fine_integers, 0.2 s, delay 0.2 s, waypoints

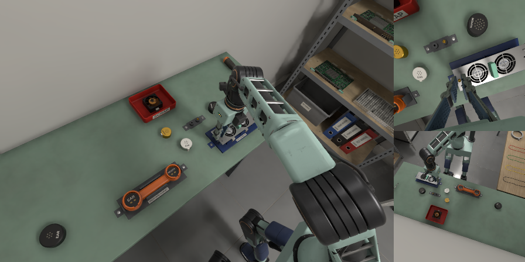R 514 -91 56, 0 0 -100, -21 -98 0, 13. Base. Camera 366 335 722, 27 -47 -84, -71 -68 15
51417,-9148,5586,-31243,3282,-75,1301,0,0,0

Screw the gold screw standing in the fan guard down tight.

51453,-8751,5574,-29612,-10666,-45,10,23,59,0
